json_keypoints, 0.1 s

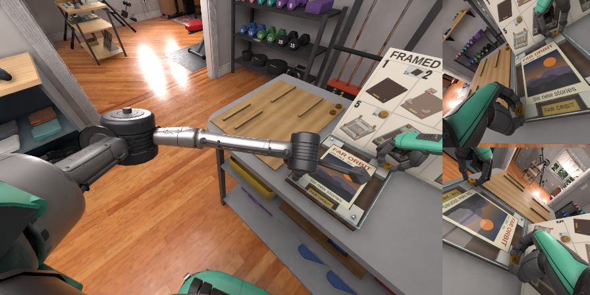R 581 -318 844, -1 0 -100, 58 82 -1, 14, tips 15 32 124, 24 59 125, 6 63 125, -10 41 61, -21 40 55. L 470 -67 843, -1 1 -100, -98 18 1, 14, tips 16 -32 124, 24 -62 125, 6 -59 125, -10 -40 62, -21 -39 56. Base. Head 19 42. Camera 130 28 1296, 61 25 -75, 33 -94 -4
{"right": {"points": [581.4, -317.4, 963.6, 570.8, -331.8, 843.7, 590.5, -303.9, 843.5], "thumb": [14.7, 31.8, 123.9], "index": [23.8, 59.4, 125.3], "middle": [6.2, 62.6, 125.3], "ring": [-10.0, 40.6, 61.4], "little": [-20.8, 39.9, 55.4]}, "left": {"points": [471.0, -67.2, 962.7, 453.2, -63.5, 842.9, 486.3, -69.5, 842.5], "thumb": [16.4, -31.9, 123.6], "index": [24.0, -61.8, 125.4], "middle": [6.4, -59.2, 124.6], "ring": [-9.6, -40.1, 61.7], "little": [-20.6, -39.3, 55.6]}, "base": [0.0, 0.0, 0.000], "head": [0.340, 0.739]}

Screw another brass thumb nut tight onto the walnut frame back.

{"right": {"points": [580.4, -318.3, 963.3, 571.6, -323.0, 843.3, 589.3, -313.5, 843.3], "thumb": [16.7, 45.9, 119.3], "index": [22.3, 51.4, 122.7], "middle": [5.8, 53.2, 121.8], "ring": [-10.0, 40.6, 59.6], "little": [-20.8, 39.8, 53.5]}, "left": {"points": [470.0, -65.8, 962.4, 460.8, -59.8, 842.5, 476.8, -71.9, 842.3], "thumb": [16.7, -46.0, 118.9], "index": [22.5, -51.9, 122.3], "middle": [6.1, -53.7, 122.5], "ring": [-9.7, -40.2, 59.6], "little": [-20.6, -39.3, 53.6]}, "base": [-0.1, -0.2, 0.000], "head": [0.340, 0.737]}
